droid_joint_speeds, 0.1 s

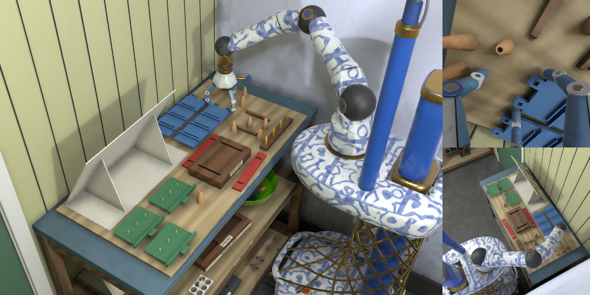R joints -140 -64 -125 85 -57 62 -62, 592 -71 38, 0 0 -100, 1 100 0, 103, tips 0 -60 146, 51 29 147, -51 29 147. Torso joints 581. Base. Camera -297 1341 1290, 40 -63 -67, -84 -54 0

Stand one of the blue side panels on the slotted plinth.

[-0.01, -0.03, -0.02, 0.00, -0.02, -0.02, 0.01, 0.28, 0.000, 0.000, 0.000, 0.000, 0.000, 0.000, 0.000, 0.000, 0.000, 0.000, 0.000, 0.000, 0.00]
